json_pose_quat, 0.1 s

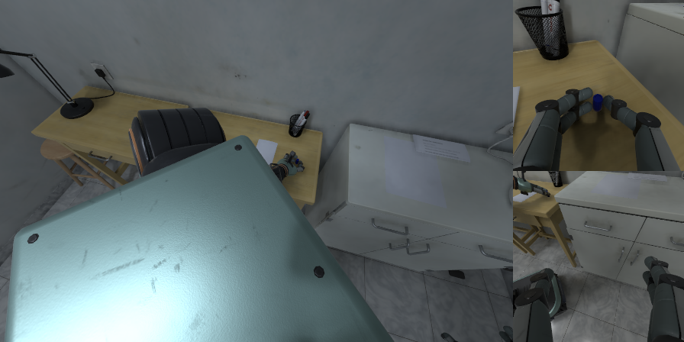R 497 -328 147, 37 70 -61, 90 -44 4, 126, tips 0 -75 146, 12 74 147, -12 74 147. L 483 372 23, 81 27 -52, 32 -95 0, 14, tips 0 15 146, 12 -16 147, -12 -16 147. Camera 85 57 741, 25 44 -86, 87 -50 0
{"right": {"position": [0.497, -0.328, 0.147], "rotation": [0.220, -0.757, -0.480, -0.384], "gripper": 0.126, "thumb": [0.000, -0.075, 0.146], "index": [0.012, 0.074, 0.147], "middle": [-0.012, 0.074, 0.147]}, "left": {"position": [0.483, 0.372, 0.023], "rotation": [0.078, -0.859, -0.142, -0.486], "gripper": 0.014, "thumb": [0.000, 0.015, 0.146], "index": [0.012, -0.016, 0.147], "middle": [-0.012, -0.016, 0.147]}}

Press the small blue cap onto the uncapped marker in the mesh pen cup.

{"right": {"position": [0.497, -0.328, 0.146]}, "left": {"gripper": 0.000, "thumb": [0.000, 0.009, 0.146], "index": [0.012, -0.011, 0.147], "middle": [-0.012, -0.011, 0.147]}}
